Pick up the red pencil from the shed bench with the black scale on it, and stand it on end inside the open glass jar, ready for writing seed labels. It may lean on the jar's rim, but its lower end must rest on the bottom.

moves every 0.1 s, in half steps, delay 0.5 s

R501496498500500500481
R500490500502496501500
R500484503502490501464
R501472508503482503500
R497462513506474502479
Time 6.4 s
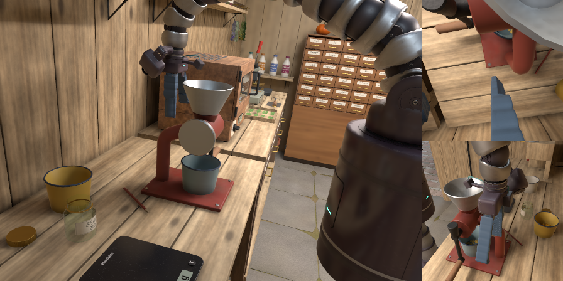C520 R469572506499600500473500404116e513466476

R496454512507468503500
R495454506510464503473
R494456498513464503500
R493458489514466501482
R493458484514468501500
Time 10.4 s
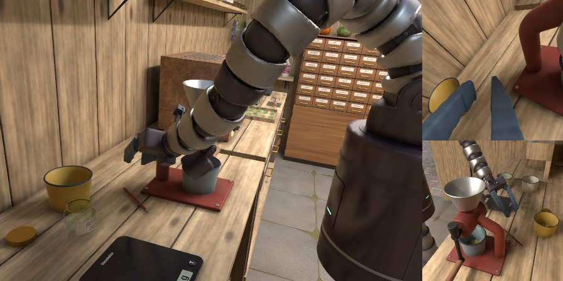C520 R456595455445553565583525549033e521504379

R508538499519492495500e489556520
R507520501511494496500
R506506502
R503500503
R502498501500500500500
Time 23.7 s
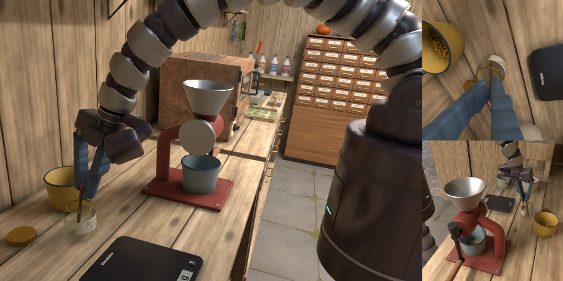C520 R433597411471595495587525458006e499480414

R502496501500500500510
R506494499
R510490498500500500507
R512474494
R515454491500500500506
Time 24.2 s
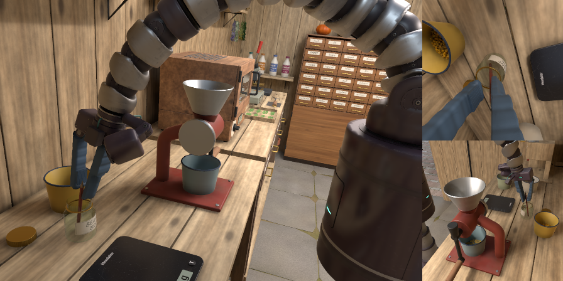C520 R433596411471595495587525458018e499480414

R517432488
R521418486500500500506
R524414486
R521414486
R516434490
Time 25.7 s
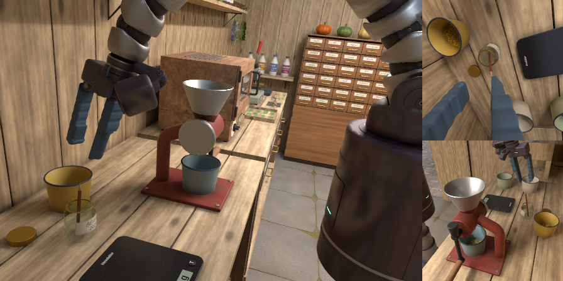C520 R440568406470595495587525458047e510458403

hold
hold
hold
hold
hold
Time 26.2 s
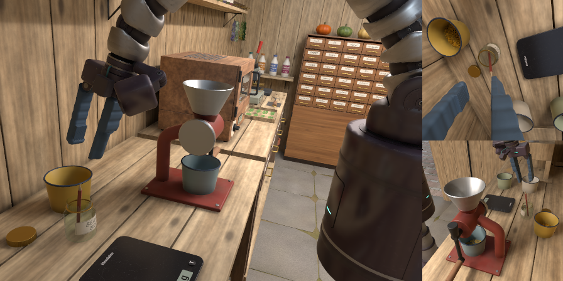C520 R440568406470595495587525458047e510458403

hold
hold
hold
hold
hold
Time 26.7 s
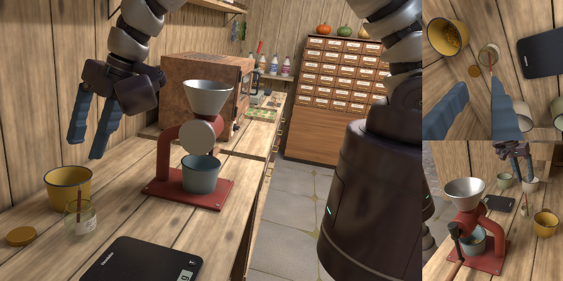C520 R440568406470595495587525458047e510458403

done
